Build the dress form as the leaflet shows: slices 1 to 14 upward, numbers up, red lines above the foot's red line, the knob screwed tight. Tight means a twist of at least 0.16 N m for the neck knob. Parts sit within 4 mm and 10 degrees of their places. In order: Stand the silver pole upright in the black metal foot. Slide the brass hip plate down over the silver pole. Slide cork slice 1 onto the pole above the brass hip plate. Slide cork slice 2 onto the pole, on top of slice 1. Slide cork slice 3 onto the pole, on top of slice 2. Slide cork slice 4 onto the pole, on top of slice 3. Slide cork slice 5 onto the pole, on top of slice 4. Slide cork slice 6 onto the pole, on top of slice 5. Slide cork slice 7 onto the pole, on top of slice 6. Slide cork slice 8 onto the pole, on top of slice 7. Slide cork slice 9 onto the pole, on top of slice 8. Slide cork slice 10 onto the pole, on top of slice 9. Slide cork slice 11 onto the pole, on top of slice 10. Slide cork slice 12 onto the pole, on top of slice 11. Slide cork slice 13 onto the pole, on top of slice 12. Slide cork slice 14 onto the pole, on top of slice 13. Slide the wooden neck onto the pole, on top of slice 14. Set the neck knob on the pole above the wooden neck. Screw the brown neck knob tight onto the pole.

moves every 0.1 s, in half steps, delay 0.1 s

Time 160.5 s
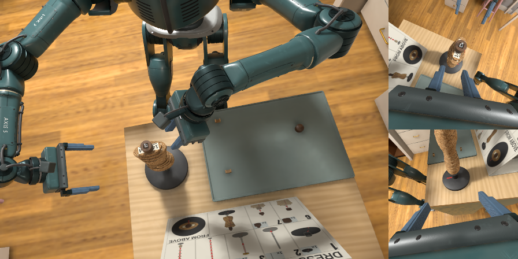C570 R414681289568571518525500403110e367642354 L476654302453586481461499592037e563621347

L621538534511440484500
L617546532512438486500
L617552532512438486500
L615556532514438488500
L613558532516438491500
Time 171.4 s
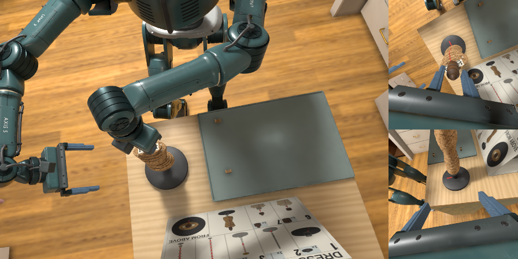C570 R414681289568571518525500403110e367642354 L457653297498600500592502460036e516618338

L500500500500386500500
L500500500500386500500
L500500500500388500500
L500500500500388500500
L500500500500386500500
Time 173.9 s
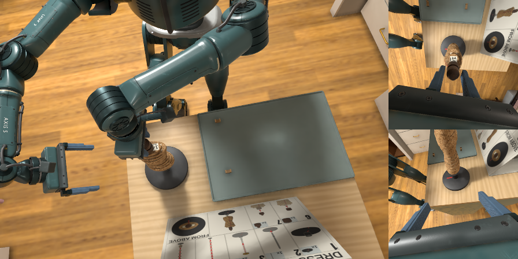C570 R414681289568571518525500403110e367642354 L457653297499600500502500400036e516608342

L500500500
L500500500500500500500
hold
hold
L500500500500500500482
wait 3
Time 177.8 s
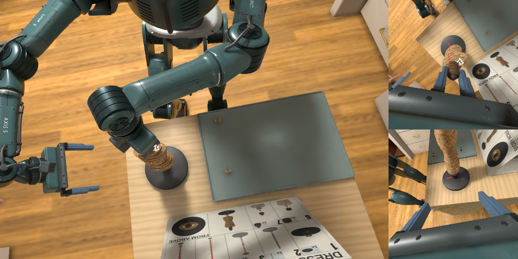C570 R414681289568571518525500403110e367642354 L457653297498600500571501430025e517619338

hold
L500500500500500500511
hold
hold
hold
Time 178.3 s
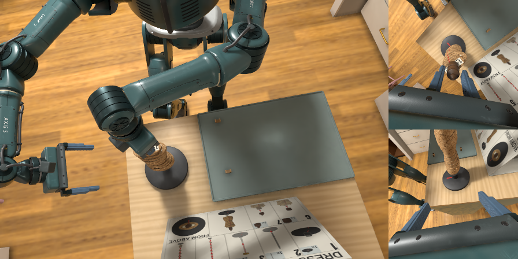C570 R414681289568571518525500403110e367642354 L457653297498600500570501429036e516619338

L500500500500492500500
L500500500500454500500
L500500500500412500500
L500500500500390500500
L500500500500386500500
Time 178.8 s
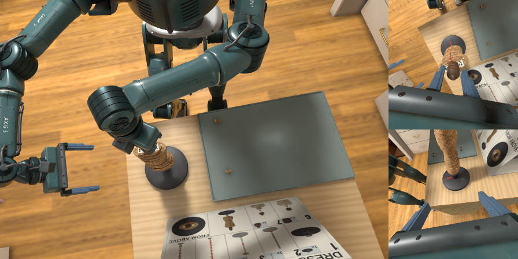C570 R414681289568571518525500403110e367642354 L457653297498600500594502466036e516618338

L500500500500386500500
L500500500500388500500
L500500500500388500500
L500498500500386500500
L500498500500386500500
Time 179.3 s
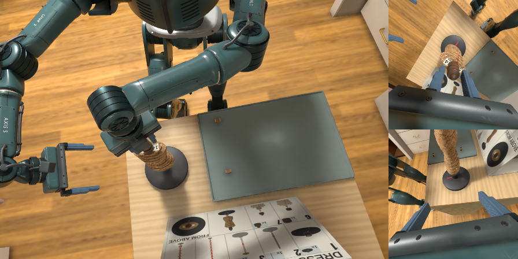C570 R414681289568571518525500403110e367642354 L457653297499600500576501565036e516617339

L500500500500386500500
L500502500500388500500e502488504
L498500500500388500500
L500498500500386500500
L500500500500386500500
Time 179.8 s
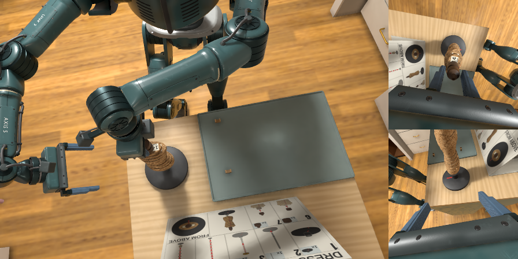C570 R414681289568571518525500403110e367642354 L456653297499600500481499598036e516615339

L500502500500386500500
L500500500498388500500
L500500500498388500500
L500500500500386500500
L500500500500386500500
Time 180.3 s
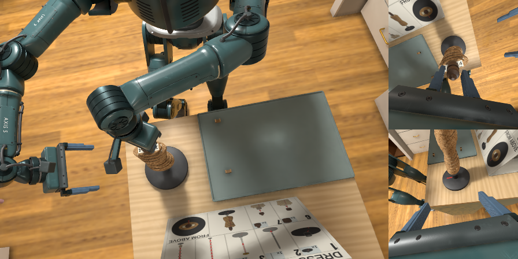C570 R414681289568571518525500403110e367642354 L456653297499600500405499531036e517613340

L500500500500388500500
L500500502500388500500
L500500500500386500500
L500500500500386500500
L500500500500386500500
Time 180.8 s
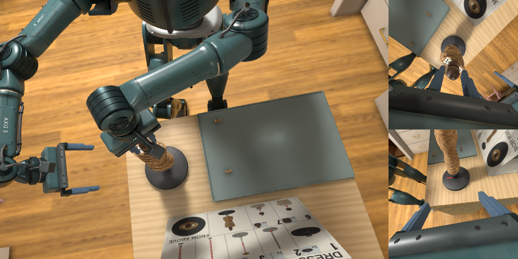C570 R414681289568571518525500403110e367642354 L456653297499600500426499432036e516611341

L500500500500388500500
L500500500500396500500
L500500500500434500500
L500500500500476500500
L500500500500496500500
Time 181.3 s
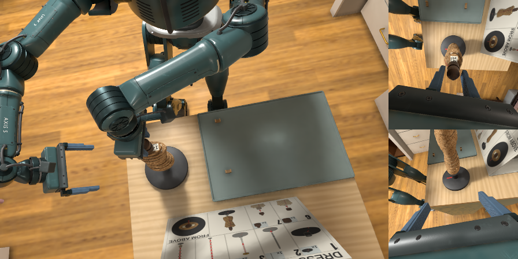C570 R414681289568571518525500403110e367642354 L456653297499600500499500400036e516609342

hold
L500500500500500500482
hold
hold
hold
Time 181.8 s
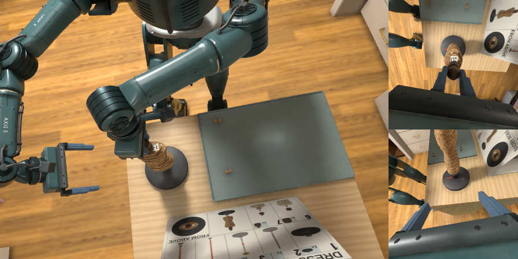C570 R414681289568571518525500403110e367642354 L456653297499600500500500400026e516609342

L500500500500508500500
L500500500500548500500
L500500500500590500490
L500500500500610500500
L500500500500612500500
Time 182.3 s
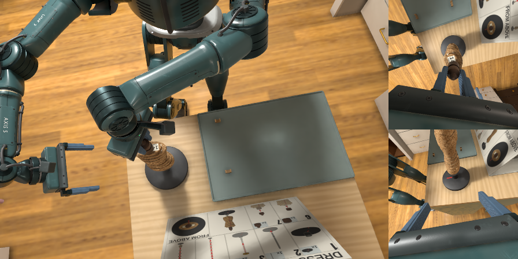C570 R414681289568571518525500403110e367642354 L456653297499600500456500410025e516610341

L500500500500612500500
L500500500500614500500
L500500500500614500500
L500500500500614500500
L500500500500614500500
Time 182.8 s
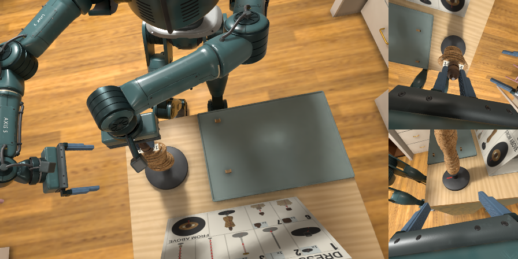C570 R414681289568571518525500403110e367642354 L456653297499600500400499494025e517613340

L500500500500614500500
L500500500500614500500
L500500500500614500500
L500500500500614500500
L500498500500612500500
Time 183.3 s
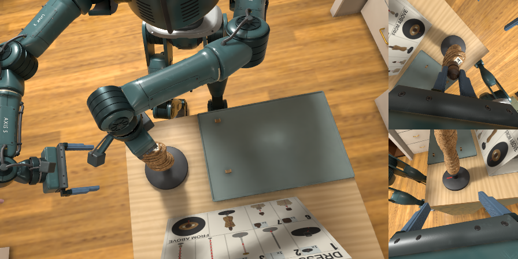C570 R414681289568571518525500403110e367642354 L457653297499600500446499584025e517615339

L500500500500612500500
L500500500500614500500
L500500500500614500500
L500500500500614500500
L500500500500614500500
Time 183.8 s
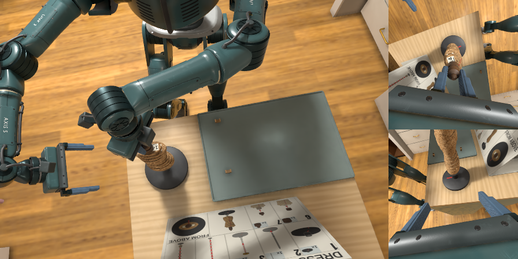C570 R414681289568571518525500403110e367642354 L457653297498600500546500589025e517617339

L500500500500614500500
L498500500500614500500
L498500500500614500500
L500500502500614500500
L500500502500614500500
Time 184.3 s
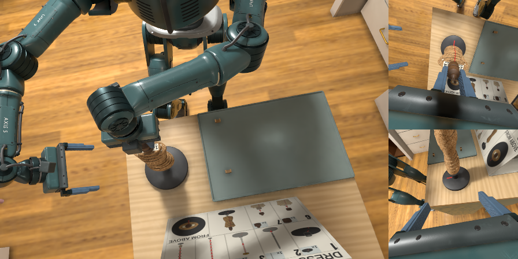C570 R414681289568571518525500403110e367642354 L456653297499600500600501503025e516618339

L500500500500614500500
L500500500500606500500
L500500500500566500500
L500500500500524500500
hold
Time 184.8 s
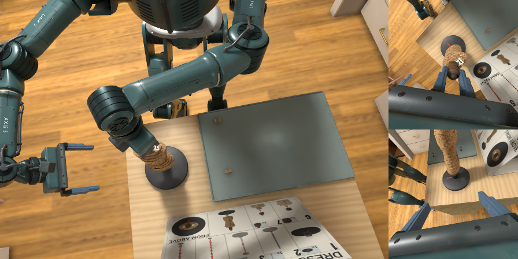C570 R414681289568571518525500403110e367642354 L457653297499600500570501428025e516619338

hold
L500500500500500500511
hold
hold
hold
L500500500500492500500
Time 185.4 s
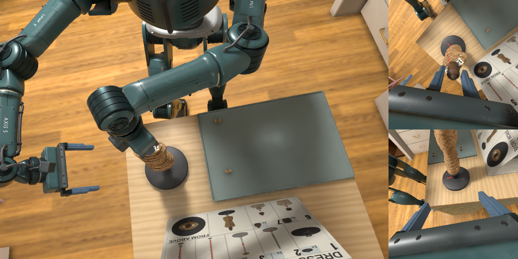C570 R414681289568571518525500403110e367642354 L457653297499600500569501428036e516619338

L500500500500452500500
L500500500500410500500
L500500500500392500500
L500500500500388500500
L500498500500386500500
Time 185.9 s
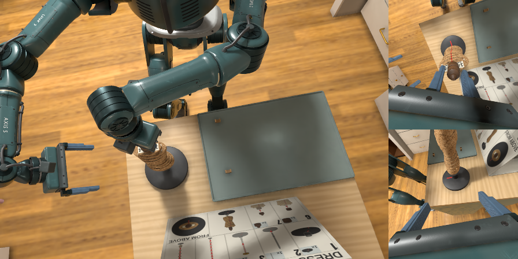C570 R414681289568571518525500403110e367642354 L457653297499600500597501475036e516618338

L500498500500386500500
L500500500500386500500
L500500500500388500500e502488504
L500500500500388500500
L500500500500386500500
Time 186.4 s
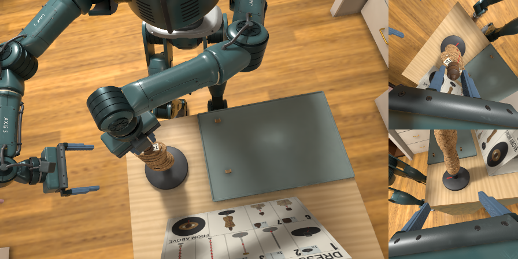C570 R414681289568571518525500403110e367642354 L456653297499600501569500572036e516617339

L500500500500386500500
L500500500498388500500
L500500500498388500500
L500500500500386500500
L500500500500386500500
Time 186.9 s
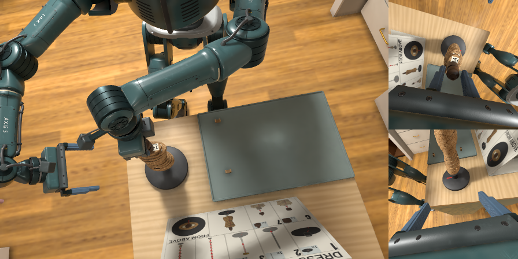C570 R414681289568571518525500403110e367642354 L456653297499600500472500596036e517615339

L500500500500386500500
L500500500500386500500
L500500500500386500500
L500500500500388500500
L500500500500388500500
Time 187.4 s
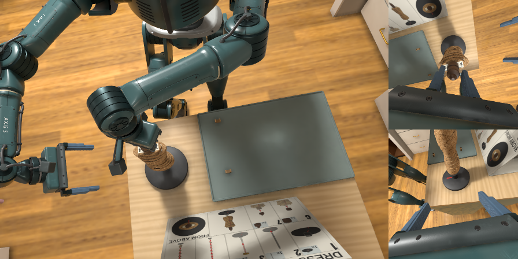C570 R414681289568571518525500403110e367642354 L456653297499600500402499522036e516613340

L500500500500388500500
L500500500500386500500
L500500500500386500500
L500500502500386500500
L500500500500386500500e498484506
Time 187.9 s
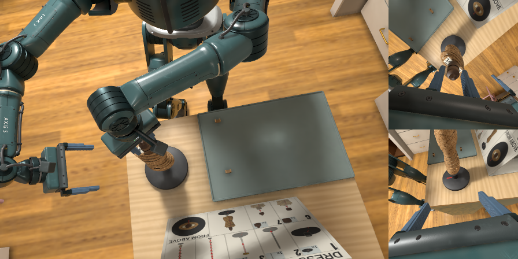C570 R414681289568571518525500403110e367642354 L456653297498600500433499426036e516611341

L500500500500394500500
L500500500500434500500
L500500500
L500500500500496500500
L500500500500500500500
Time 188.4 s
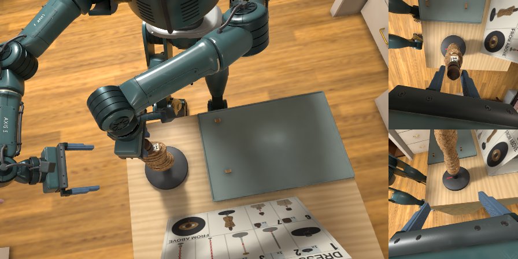C570 R414681289568571518525500403110e367642354 L456653297498600500498500400036e516609342

L500500500500502500482
hold
L500500500500500500500
hold
L500500500500508500500
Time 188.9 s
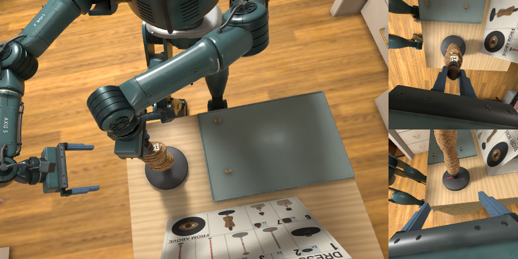C570 R414681289568571518525500403110e367642354 L456653297498600500498500400026e516609342

L500500500500546500500
L500500500500588500490
L500500500500608500500
L500500500500614500500
L500500500500614500500
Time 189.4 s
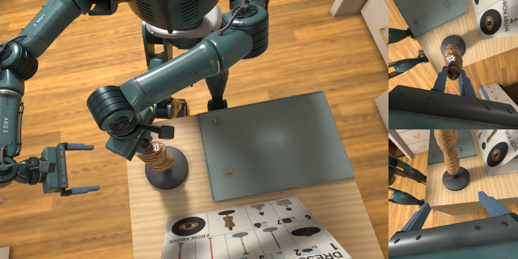C570 R414681289568571518525500403110e367642354 L456653297498600500447500415025e516610341

L500500500500614500500
L500500500500614500500
L500500500500614500500
L500500500500612500500
L500500500500612500500
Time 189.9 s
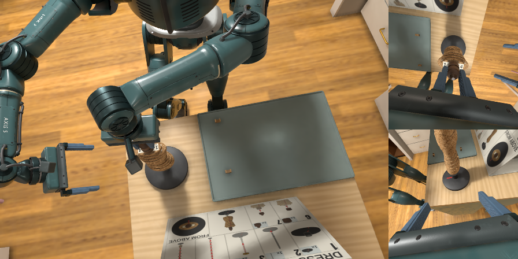C570 R414681289568571518525500403110e367642354 L456653297499600500400499505025e517613340

L500500500500614500500
L500500500500614500500
L500500500500612500500
L500500500500612500500
L500500500500614500500
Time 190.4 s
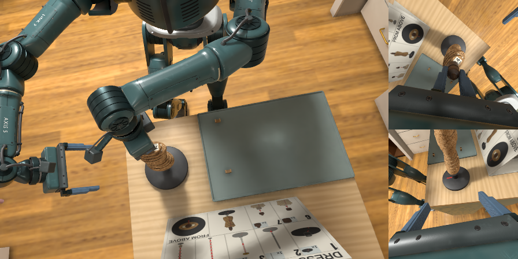C570 R414681289568571518525500403110e367642354 L457653297499600500455499589025e517615339

L500500500500614500500
L500500500500614500500
L500500500500614500500
L498500500500614500500
L498500500500612500500
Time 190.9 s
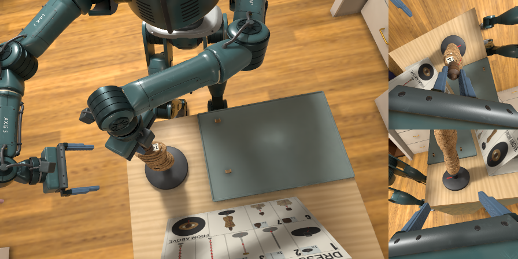C570 R414681289568571518525500403110e367642354 L457653297499600500556501583025e517617339

L500500500500612500500
L500500500500614500500
L500500500500614500500
L500500500500614500500
L500500500500614500500
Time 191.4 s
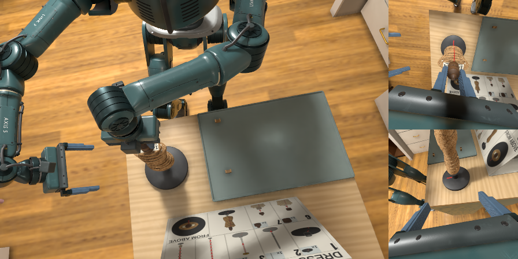C570 R414681289568571518525500403110e367642354 L457653297498600500600502492025e516618338

L500500500500606500500
L498500500500566500500
L498500500500524500500
hold
hold
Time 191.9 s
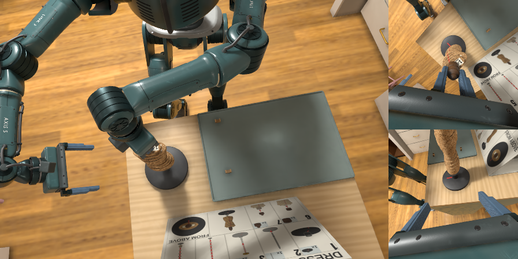C570 R414681289568571518525500403110e367642354 L456653297498600500570501428025e516619338

L500500502500500500512
hold
hold
hold
L500500498500492500500
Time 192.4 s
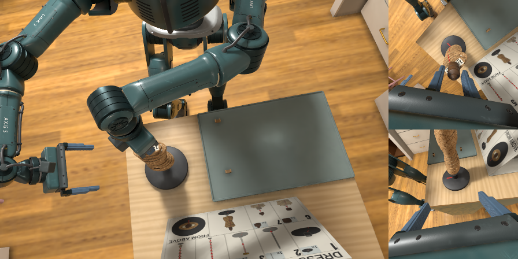C570 R414681289568571518525500403110e367642354 L456653297499600500570501428037e516619338

L500500498500452500500
L500500500500410500500
L500500502500390500500
L500500500500386500500
L500500500500386500500
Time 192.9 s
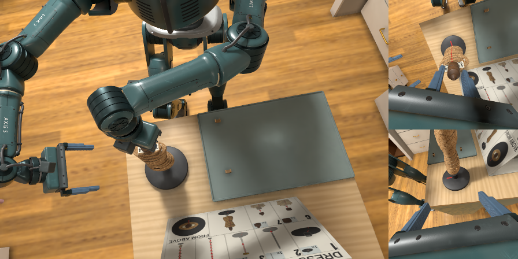C570 R414681289568571518525500403110e367642354 L456653297499600500597501476037e516618338

L500500500500384500500
L500500500500384500500
L500498500500386500500
L500498500500386500500
L500500500500386500500
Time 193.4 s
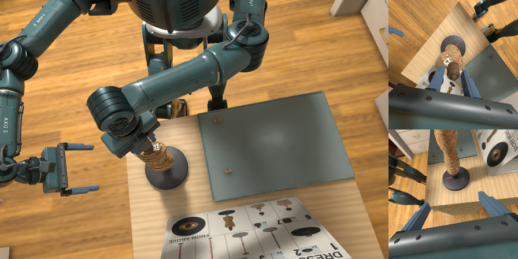C570 R414681289568571518525500403110e367642354 L456653297499600501568501574037e516617339

L500502500500384500500e502488504
L500500500500384500500
L500498500500386500500
L500500500500386500500
L500502500500386500500
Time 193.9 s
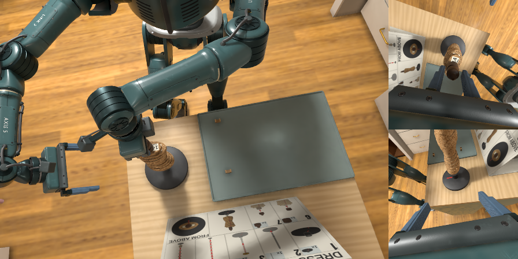C570 R414681289568571518525500403110e367642354 L456653297498600501468499595037e516615340

L500500500500386500500
L500500500500386500500
L500500500500384500500
L500500500500384498500
L500500500500386498500
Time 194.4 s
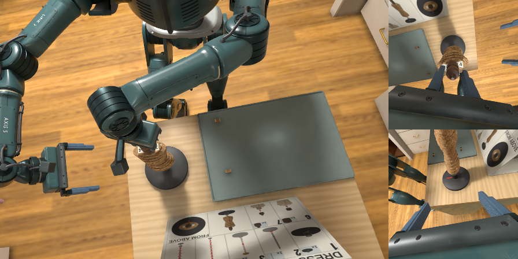C570 R414681289568571518525500403110e367642354 L456653297498600500401498517037e517613340

L500500500500386500500
L500500500500394500500
L500500500500432500500
hold
L500500500500496500500
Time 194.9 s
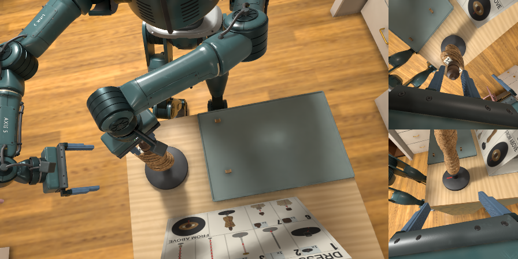C570 R414681289568571518525500403110e367642354 L456653297499600501427499431037e516611341

hold
hold
L500500500500500500481
hold
hold
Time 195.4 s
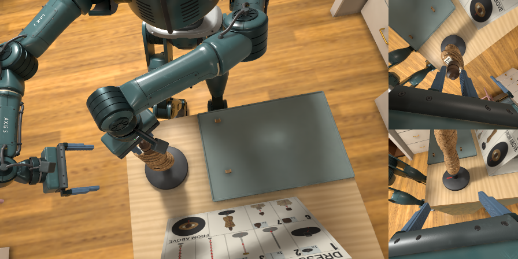C570 R414681289568571518525500403110e367642354 L456653297498600501429499430027e516611341

hold
L500500500500508500500
L502500500500544500500
L502500500500584500490
L500500500500602500500
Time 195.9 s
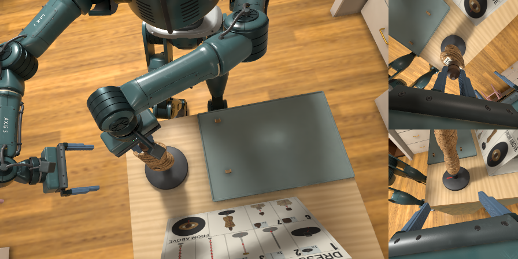C570 R414681289568571518525500403110e367642354 L456653297498600501415499448025e516612341

L500500500500604500500
L500500500500604500500
L500500500500606500500
L500500500500606500500
L500500500500606500500
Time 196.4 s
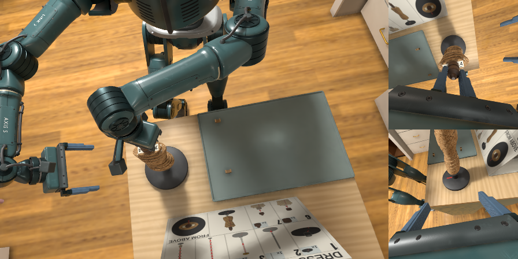C570 R414681289568571518525500403110e367642354 L456653297499600501409499541025e517614340

L500500500500606500500
L500500500500604500500
L500500500500604500500
L500500500500606500500
L500500500500606500500
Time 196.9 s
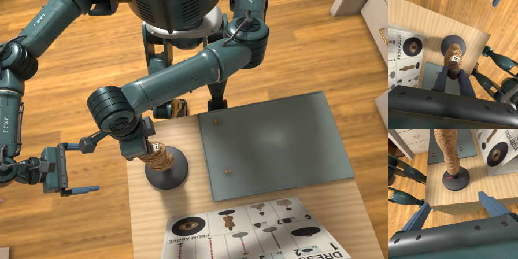C570 R414681289568571518525500403110e367642354 L457653297499600500484500599025e516616339

L500500500500602500500
L500500500500588500500
L498500500500572500500
L498500500502554500500
L500500500502540500500
